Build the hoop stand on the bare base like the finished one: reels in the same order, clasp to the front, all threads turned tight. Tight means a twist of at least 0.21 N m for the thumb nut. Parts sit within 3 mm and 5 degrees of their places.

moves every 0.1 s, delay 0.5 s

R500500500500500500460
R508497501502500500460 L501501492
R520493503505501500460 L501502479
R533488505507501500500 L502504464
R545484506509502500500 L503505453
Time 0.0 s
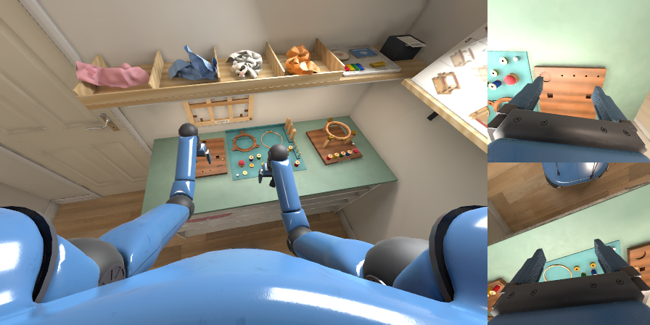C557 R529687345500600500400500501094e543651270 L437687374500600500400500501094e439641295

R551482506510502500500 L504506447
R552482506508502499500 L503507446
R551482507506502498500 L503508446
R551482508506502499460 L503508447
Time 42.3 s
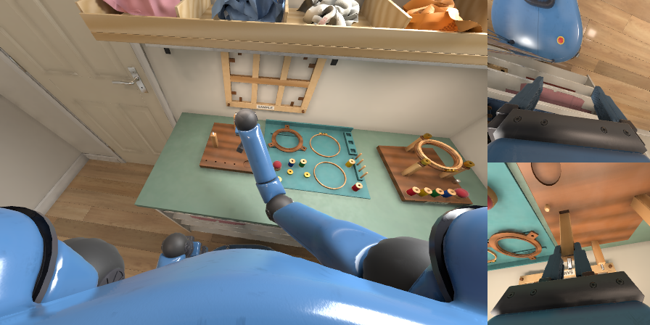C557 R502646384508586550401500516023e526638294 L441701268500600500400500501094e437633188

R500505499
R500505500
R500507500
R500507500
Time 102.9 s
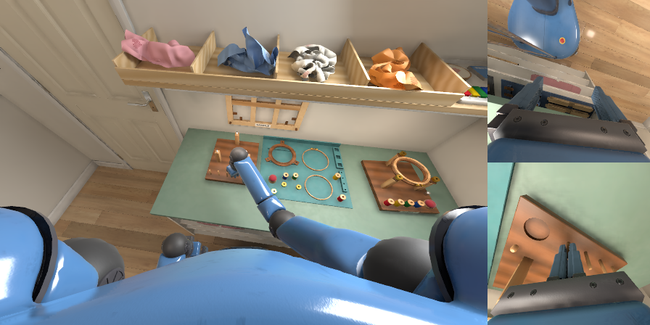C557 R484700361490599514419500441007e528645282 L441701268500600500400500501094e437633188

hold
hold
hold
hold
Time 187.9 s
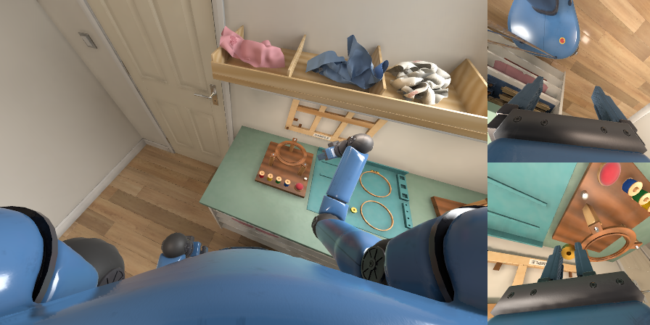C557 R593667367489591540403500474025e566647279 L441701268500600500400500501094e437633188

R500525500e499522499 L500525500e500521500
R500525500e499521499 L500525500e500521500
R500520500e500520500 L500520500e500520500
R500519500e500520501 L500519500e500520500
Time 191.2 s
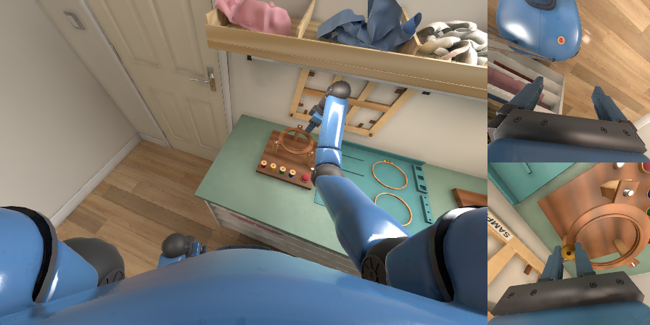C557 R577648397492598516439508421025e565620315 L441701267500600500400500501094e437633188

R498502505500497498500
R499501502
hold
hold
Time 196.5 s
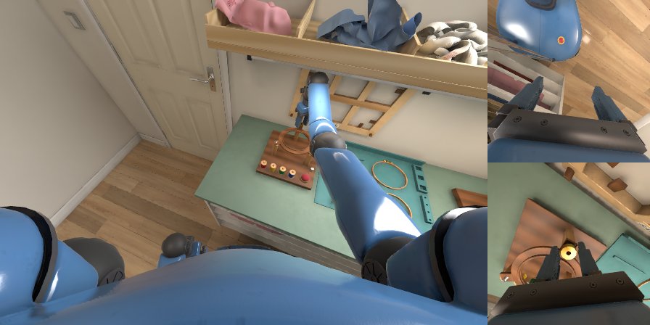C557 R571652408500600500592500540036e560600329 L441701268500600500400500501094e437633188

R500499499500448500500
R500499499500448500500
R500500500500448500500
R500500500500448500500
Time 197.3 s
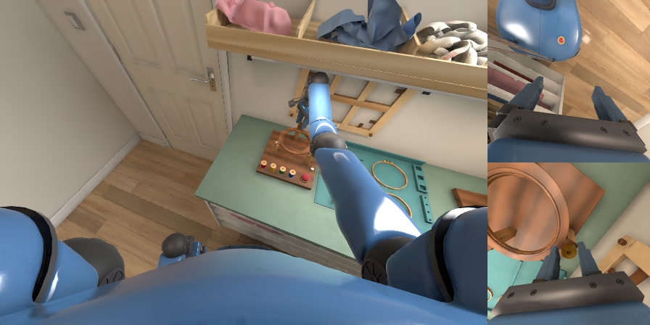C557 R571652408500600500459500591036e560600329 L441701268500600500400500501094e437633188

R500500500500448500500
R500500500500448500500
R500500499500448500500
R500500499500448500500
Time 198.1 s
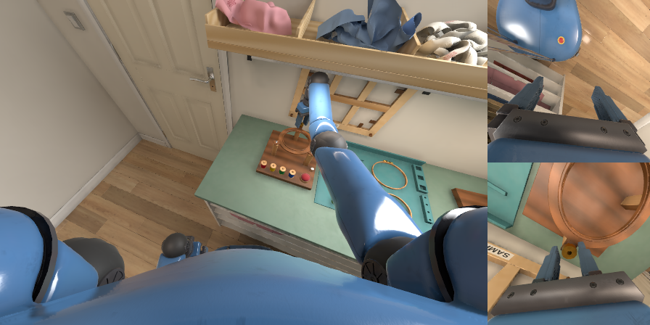C557 R571652408500600500410500457036e560599329 L441701268500600500400500501094e437633188

R500500500501448500500
R500500500501447500500
R500500500500447500500
R500499500500448500500
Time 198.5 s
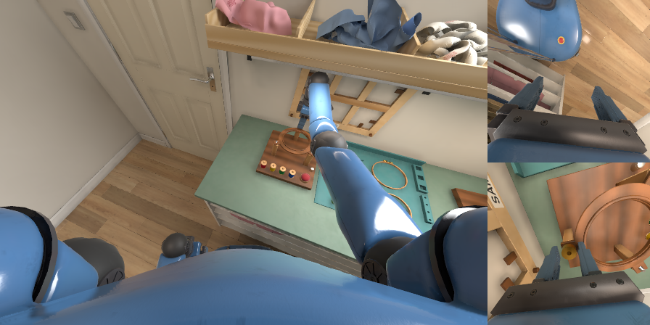C557 R571652408500600500468499405036e560599329 L441701268500600500400500501094e437633188

R500499500500448500500
R500500499500451500500
R500500500500470500500
R500500500500490500500
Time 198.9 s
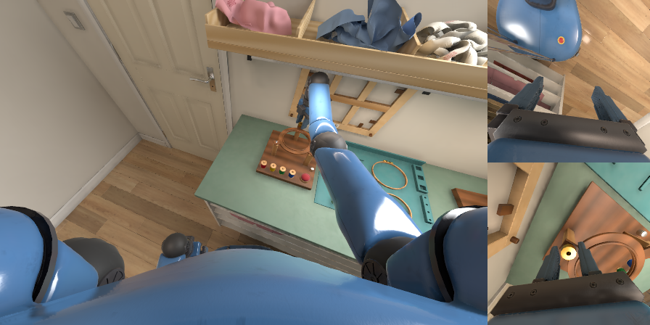C557 R571652408500600500545500411036e560600329 L441701268500600500400500501094e437633188

hold
R500500500500500500500
hold
R500500500500500500481
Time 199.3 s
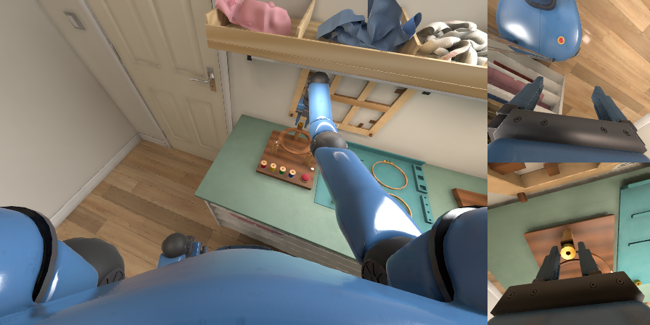C557 R571652408500600500593500464036e560599329 L441701268500600500400500501094e437633188

R499500499500502500500
R499499499500506500500
R500500500500519500500
R500500500500533500500
R500500500500543500500
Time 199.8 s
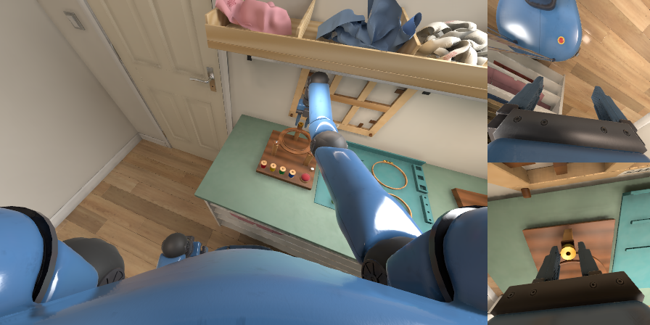C557 R571652408500600500595500467036e560599329 L441701268500600500400500501094e437633188

R500500500500549500500
R501500500500552500500
R501500500500553500500
R500500500500553499500
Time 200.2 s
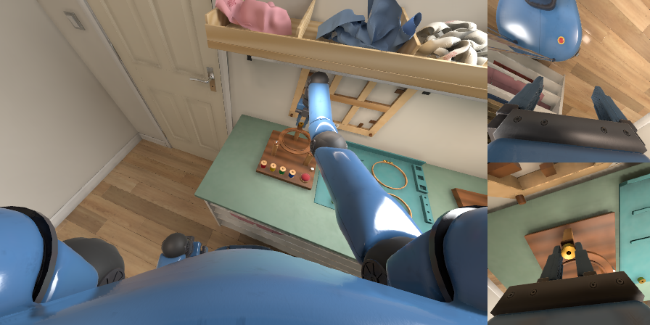C557 R571652408500600500586500448027e560599329 L441701268500600500400500501094e437633188

R500500500500552499500
R500500500500552500500
R500500500500552500500
R500500500500552500500
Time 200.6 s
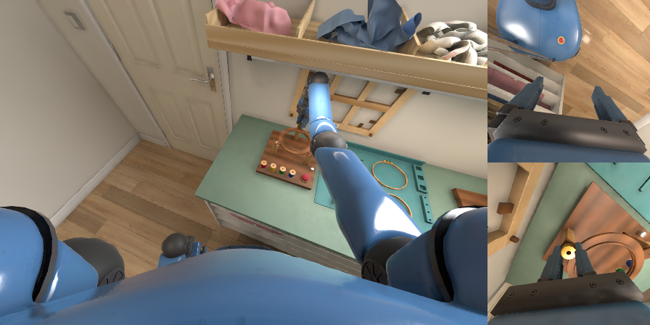C557 R571652408500600500528500404026e560599329 L441701268500600500400500501094e437633188

R500500500500552500500
R500500500500553500500
R500500500500553500500
R500500500500552500500
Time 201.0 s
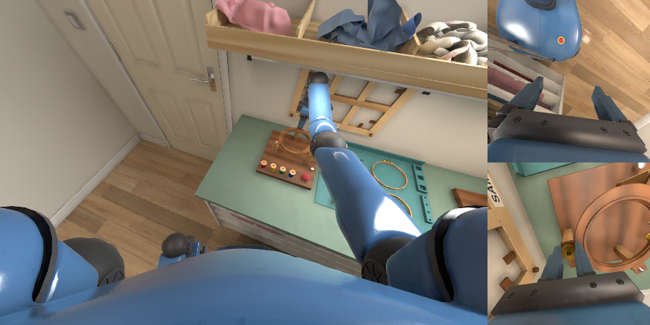C557 R571652408500600500451500413026e560599329 L441701268500600500400500501094e437633188

R500500500500552500500
R501500500500553500500
R501500500500552500500
R500500500500552499500
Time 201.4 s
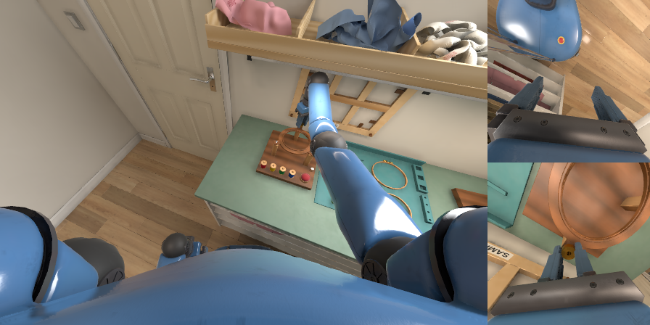C557 R571652408500600500403500475026e560599329 L441701268500600500400500501094e437633188

R500500500500552499500
R501500500500553499500
R501500500500553500500
R501500500500552500500
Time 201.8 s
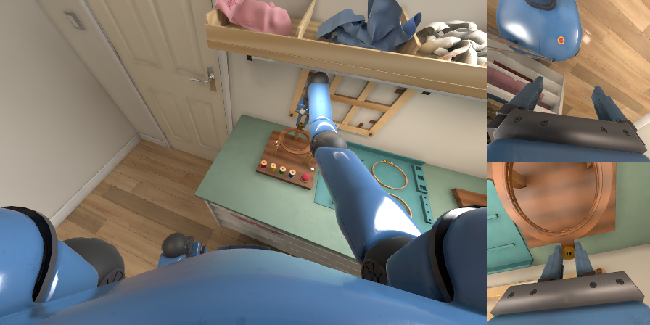C557 R571653408499600500414500551026e560599329 L441701268500600500400500501094e437633188

R501500500500552499500
R500500500500552499500
R500500500500553499500
R500500500500553499500
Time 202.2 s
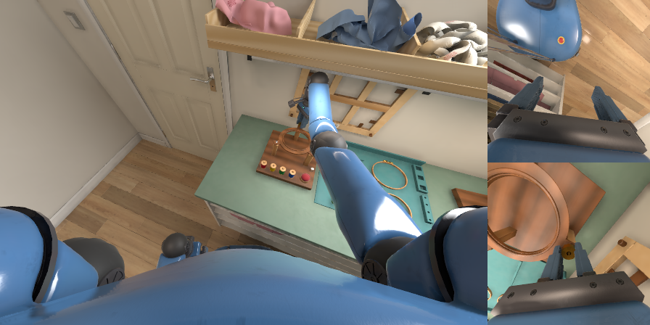C557 R571653408500600500477500597026e560599329 L441701268500600500400500501094e437633188

R501500500500552500500
R501500499500552500500
R500500499500549499500
R500500500500530499500
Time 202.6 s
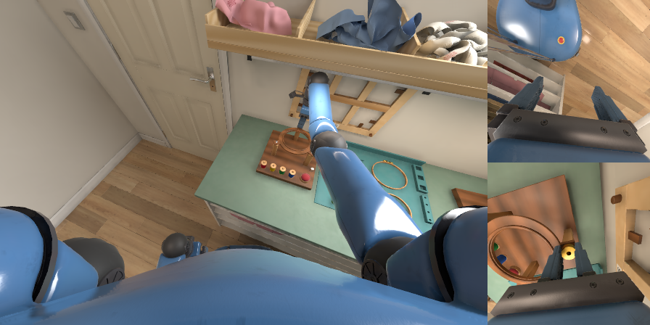C557 R571653408500600500553500585026e560599329 L441701268500600500400500501094e437633188

R500500500500510500500
R501500500500502500500
hold
R500500500500500500511
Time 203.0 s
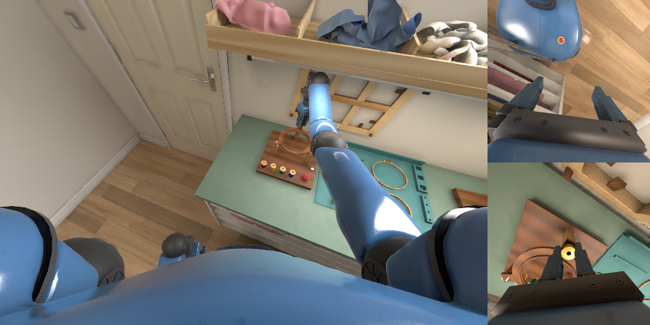C557 R571653408499600500598501522026e560599329 L441701268500600500400500501094e437633188

R500500500500498499500
R500500500500494499500
R500500500500481500500
R500500500500467500500
R500499500500456500500
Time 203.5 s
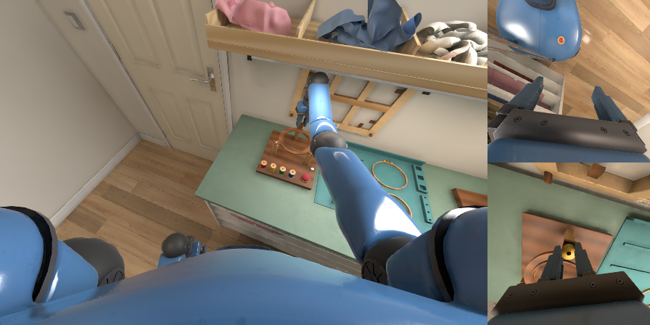C557 R571653408500600500600500504026e560599329 L441701268500600500400500501094e437633188

R500500499500451500500
R500500499500449500500
R500500500500448500500
R500499501500447500500
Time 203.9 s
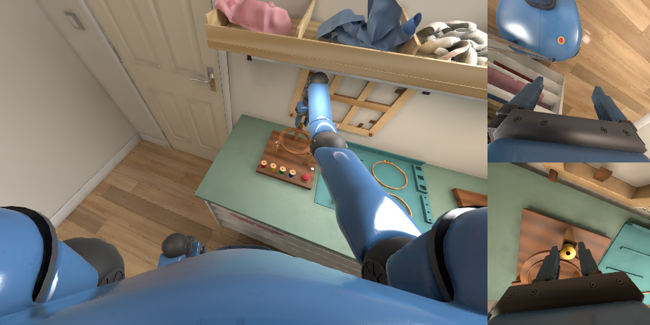C557 R571653408500600500598500518037e560599329 L441701268500600500400500501094e437633188

R500499500500447500500
R500499499500448500500
R500500499500448500500
R500500500500448500500
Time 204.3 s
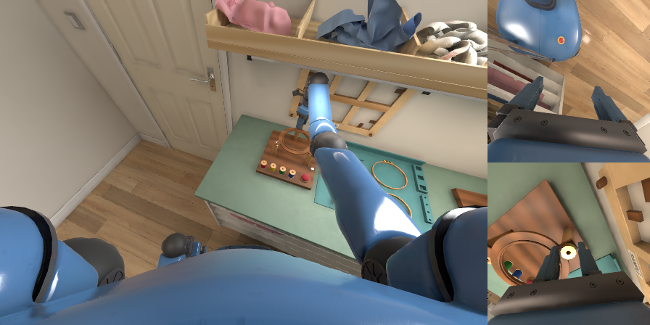C557 R571653408500600500562500578037e560600329 L441701268500600500400500501094e437633188

R500500500499448500500
R500499500499447500500
R500499500500448500500
R500500500500448500500
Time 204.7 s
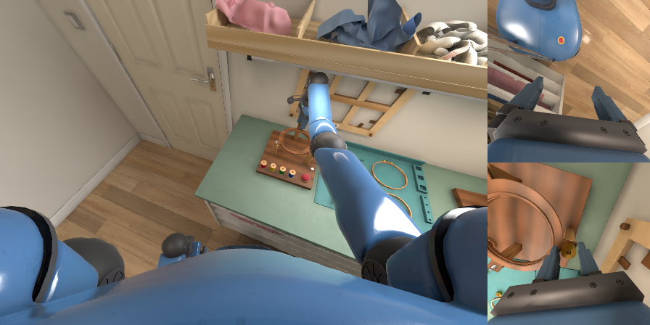C557 R571653408500600500487500599037e560600329 L441701268500600500400500501094e437633188

R500500500500448500500
R500499500500447500500
R500500499500447500500
R500500500500448500500
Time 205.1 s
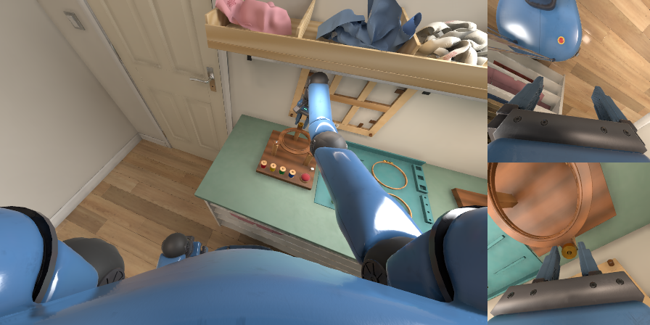C557 R571653408500600500420500560037e560599329 L441701268500600500400500501094e437633188

R500500500500448500500
R500499500500448500500
R500500500500448500500
R500500500500448500500
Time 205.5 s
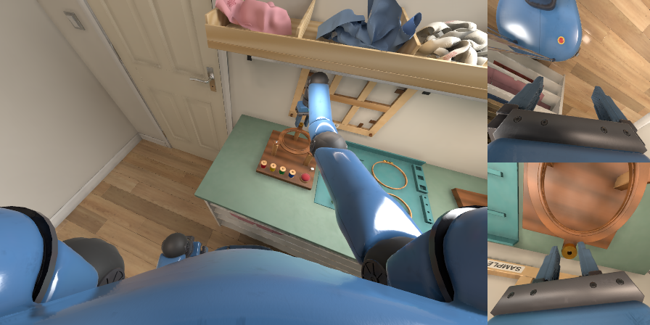C557 R571653408500600500401500485037e560600329 L441701268500600500400500501094e437633188

R500500500500448500500
R499499500500447500500
R499499500500447500500
R500500500500448500500
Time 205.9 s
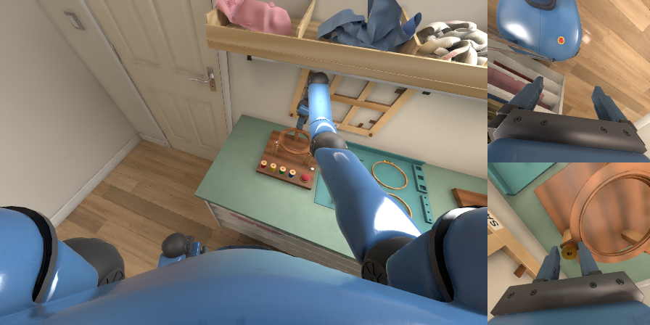C557 R571653408500600500442500419037e560600329 L441701268500600500400500501094e437633188

R500500499500448500500
R500500499500448500500
R500500500500451500500
R500499500500470500500
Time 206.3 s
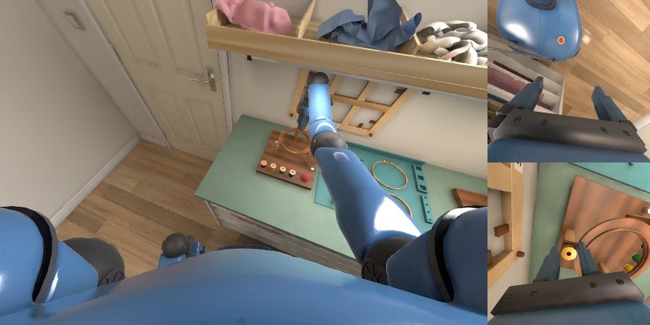C557 R571653408500600500517500402037e560599329 L441701268500600500400500501094e437633188

R500499500500490500500
hold
hold
R500500500500502500481
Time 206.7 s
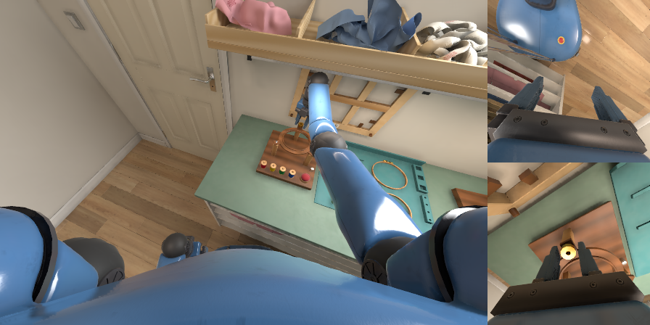C557 R571653408500600500583500443037e560600329 L441701268500600500400500501094e437633188

R500500500500506500500
R500500500500519500500
R500500500500533500500
R500500499500543500500
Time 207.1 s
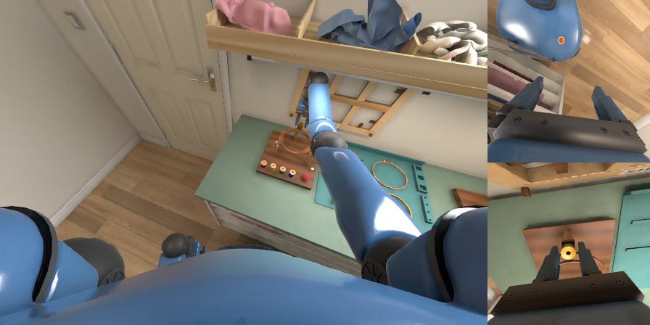C557 R571653408500600500595500468037e560599329 L441701268500600500400500501094e437633188

R500500500500549500500
R500500500500552500500
R500500500500553500500
R500500500500552500500
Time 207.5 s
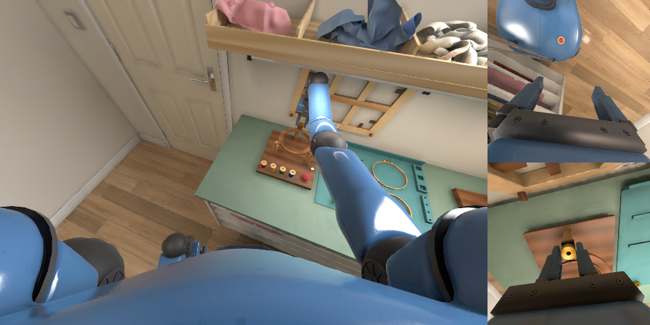C557 R571653408500600500589500455028e560599329 L441701268500600500400500501094e437633188

R500500500500552500500
R500500500500552499500
R500500500500553499500
R500500500500553500500
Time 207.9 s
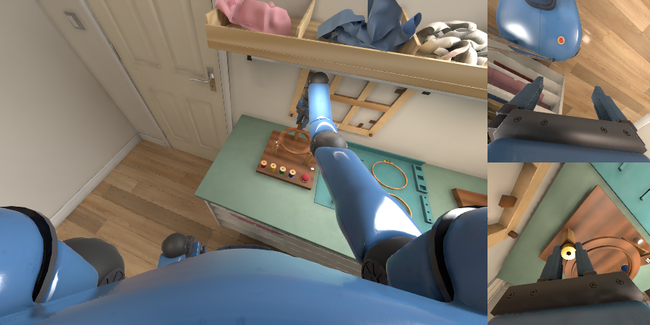C557 R571653408500600500538500407027e560599329 L441701268500600500400500501094e437633188

R500500500501552500500
R501500500500552500500
R501500500500553500500
R500500500500553499500
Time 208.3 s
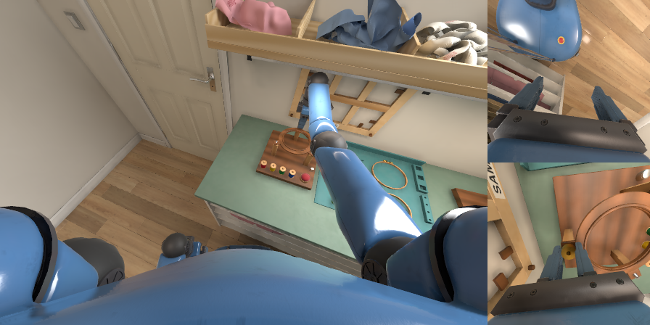C557 R571653408500600500460500408027e560599329 L441701268500600500400500501094e437633188

R500500500500552499500
R501500500500552499500
R501500500500553500500
R501500500500553500500
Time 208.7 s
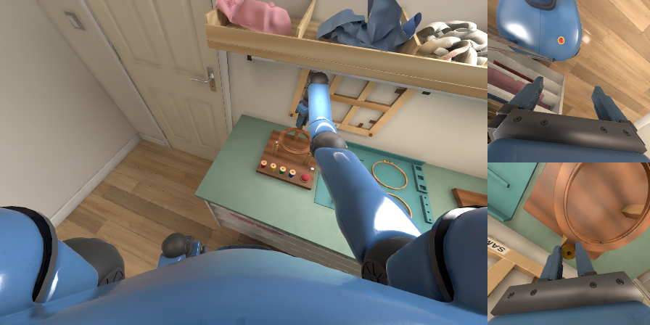C557 R571653408500600500407500464027e560599329 L441701268500600500400500501094e437633188

R501500500500552499500
R501500500500552499500
R500500500500553499500
R500500500500553500500
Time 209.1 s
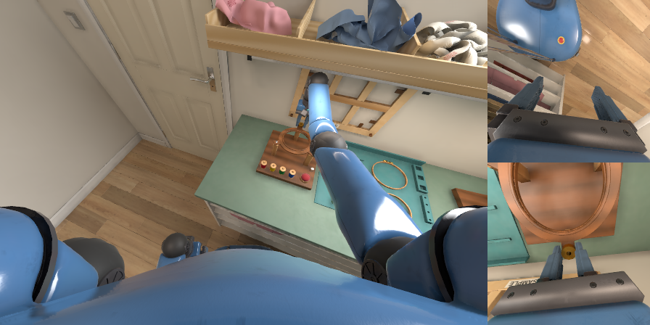C557 R571653408500600500409500542027e560599329 L441701268500600500400500501094e437633188

R500500500500552500500
R500500500500552500500
R500500500500552500500
R500500500500552500500
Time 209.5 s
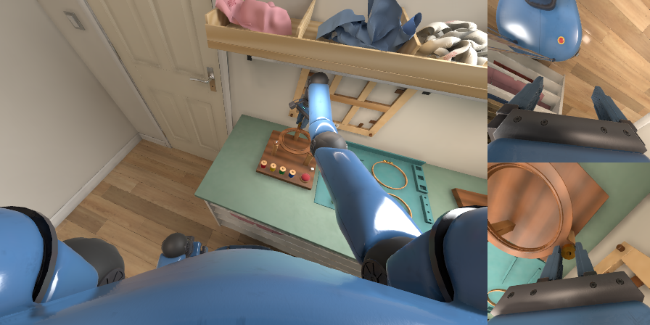C557 R571653408500600500466500594027e560599329 L441701268500600500400500501094e437633188

R500500500500553500500
R500500500500553500500
R500500500500549499500
R500500500500530499500
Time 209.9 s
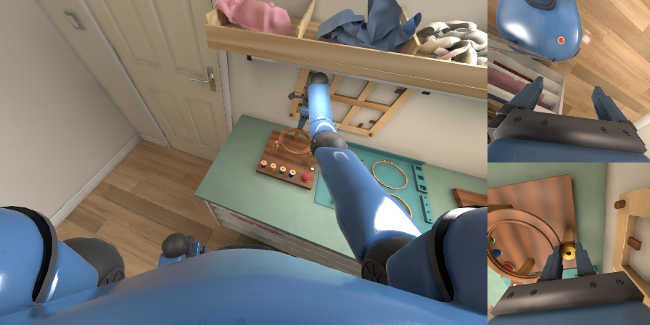C557 R571653408500600500544500590027e560599329 L441701268500600500400500501094e437633188

hold
R501500500501502500500
hold
hold
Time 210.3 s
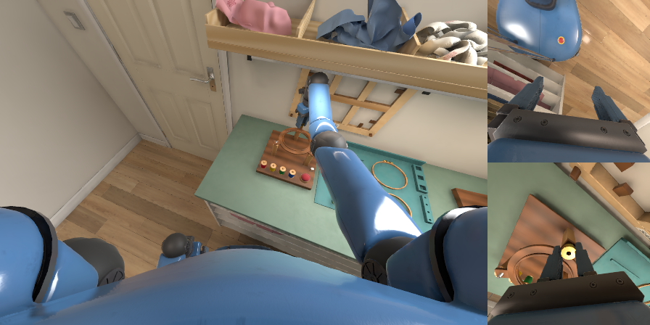C557 R571653408500600500595500531027e560599329 L441701268500600500400500501094e437633188

R500500500500498500510
R500500500500494499509
R500500500500481499500
R500500500500467500500
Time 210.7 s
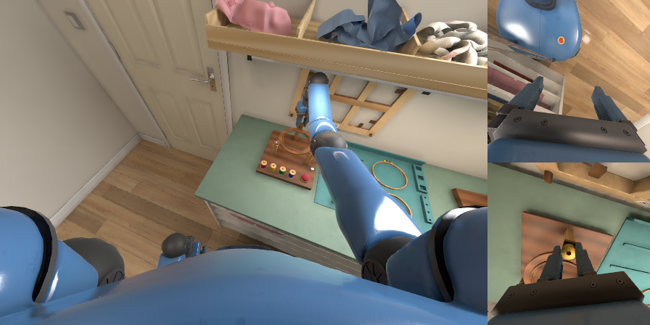C557 R571653408500600500600500504027e560599329 L441701268500600500400500501094e437633188

R500500500500456500500
R500499500500450500500
R500499500500448500500
R500500500500448500500
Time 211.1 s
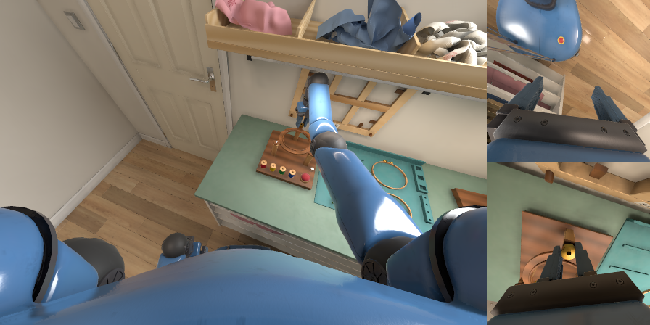C557 R571653408500600500600500508029e560600329 L441701268500600500400500501094e437633188

R500500500500448500500
R500500500500448500500
R500500500500448500500
R500500499500448500500
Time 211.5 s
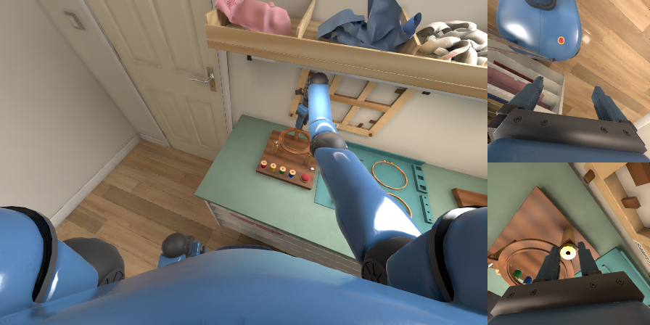C557 R571653408500600500576500565036e560600329 L441701268500600500400500501094e437633188

R500499499500447500500
R500499500500447500500
R500500500500448500500
R500500500500448500500
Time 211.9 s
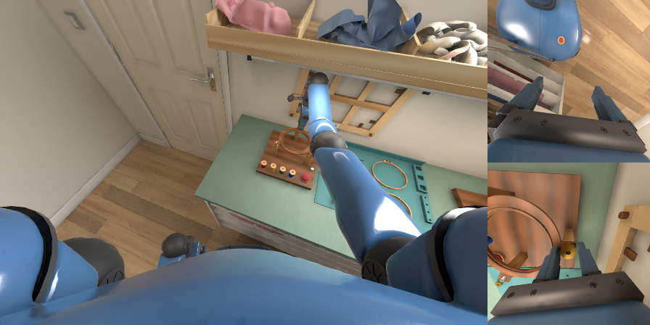C557 R571653408500600500507500600036e560600329 L441701268500600500400500501094e437633188

R500499500499448500500
R500499500500448500500
R500500500500448500500
R500501499500447500500
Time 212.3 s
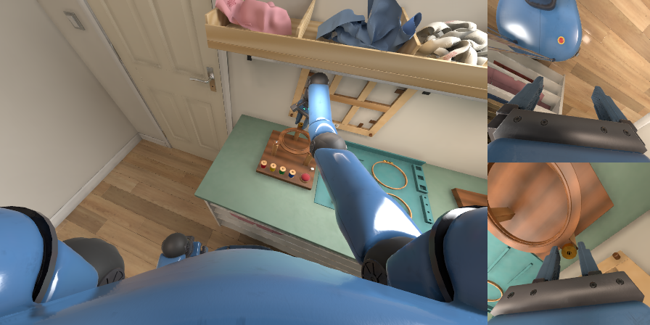C557 R571653408500600500433500574036e560600329 L441701268500600500400500501094e437633188

R500499500500447500500
R500500499500448500500
R500499500500448500500
R500500500500448500500
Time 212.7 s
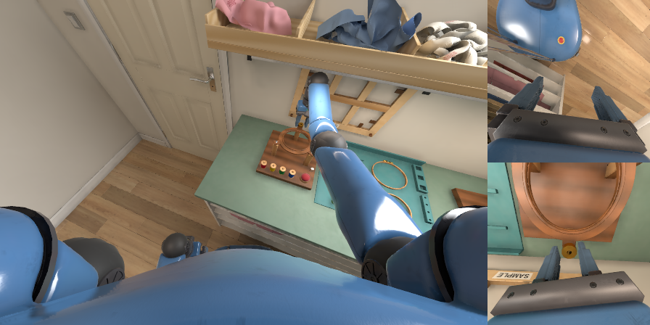C557 R571653408500600500400500505036e560599329 L441701268500600500400500501094e437633188

R500499500500448500500
R499500500500448500500
R499500500500447500500
R500500500500447500500
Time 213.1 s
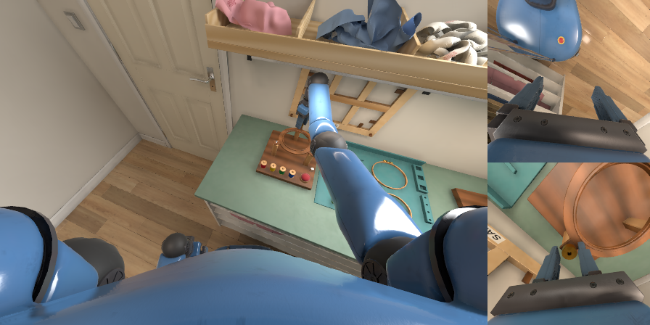C557 R571653408500600500427500432036e560600329 L441701268500600500400500501094e437633188

R500500500500448500500
R500500500500448500500
R500499500500448500500
R500499500500451500500
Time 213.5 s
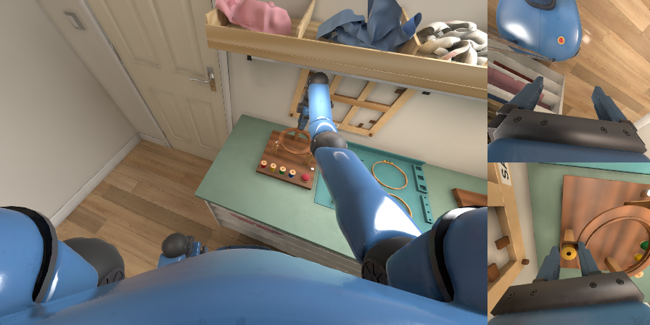C557 R571653408500600500498500400036e560599329 L441701268500600500400500501094e437633188

R500499500500470500500
R500500499500490500500
hold
hold
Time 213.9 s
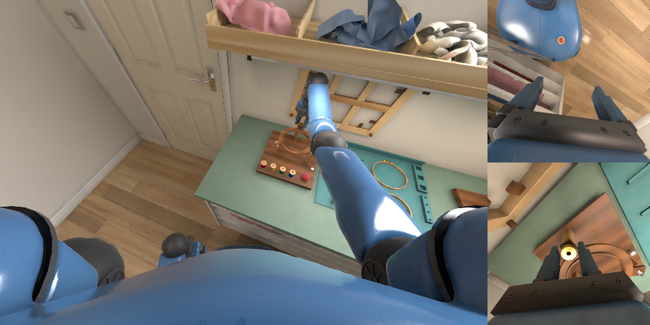C557 R571653408500600499570500429036e560599329 L441701268500600500400500501094e437633188

R500500500500502500481
R500500500500506500500
R500499500501519500500
R500499500501533500500
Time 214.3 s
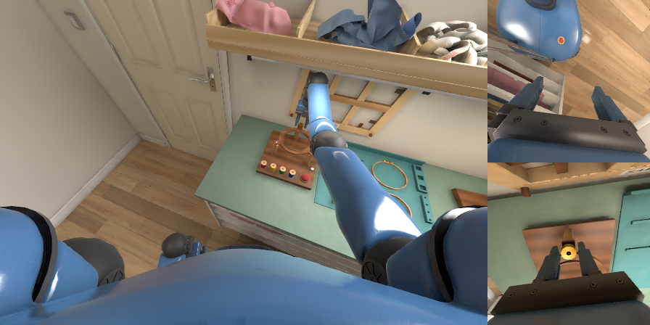C557 R571653408500600500595499468036e560599329 L441701268500600500400500501094e437633188

R500500500500543500500
R500500500500549500500
R500500500500552500500
R500500500500553500500
